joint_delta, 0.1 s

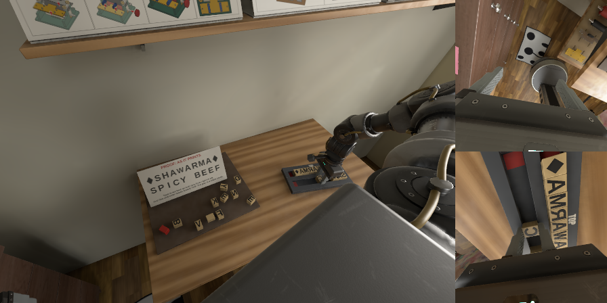R joints 76 83 -127 84 -39 3 -151, 287 -667 35, 1 0 -100, 90 -43 1, 29. L joints -59 141 26 128 -42 -5 163, 398 345 204, 0 0 -100, 0 -100 0, 110. Torso joints 848. Base. Head -35 47. Camera 115 -46 744, 56 -39 -73, -57 -82 0

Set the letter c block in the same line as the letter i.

R500498500496496506499515 L500500500501500499500500 B500500500
